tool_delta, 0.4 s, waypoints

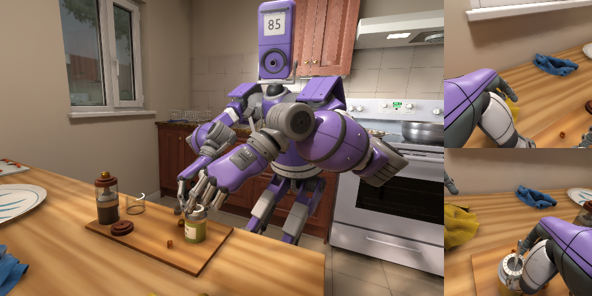R -59 270 515, 17 91 -38, -93 1 -38, 21, tips 14 22 124, 15 71 125, 6 45 62, -10 43 56. L -24 192 394, -39 87 31, 63 1 78, 47, tips 15 -4 124, 15 -89 125, 6 -44 74, -10 -40 66. Base. Camera 368, 1 21 98, 100 -3 0

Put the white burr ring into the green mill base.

R502500496500500500485t501514497i502487497m500500500r500500500 L500500500500500500499t500500500m500500500r500500500 B500500500
